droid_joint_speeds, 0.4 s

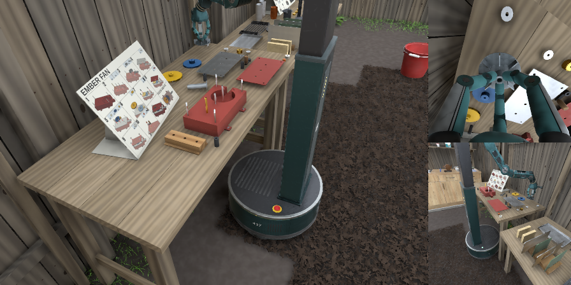R joints 31 29 59 22 -54 145, 544 -245 918, 1 0 -100, -100 7 -1, 12, tips 0 -15 152, 12 7 152, -12 7 152. Torso joints 835. Base. Camera -319 1186 1543, 39 -66 -64, -89 -46 -6

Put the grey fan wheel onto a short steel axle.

[-0.07, -0.39, 0.74, 0.18, -0.52, -0.32, 1.00, 0.000, 0.000, 0.000, 0.000, 0.000, 0.000, 0.000, 0.000, 0.000, 0.000, 0.000, 0.000, 0.000]
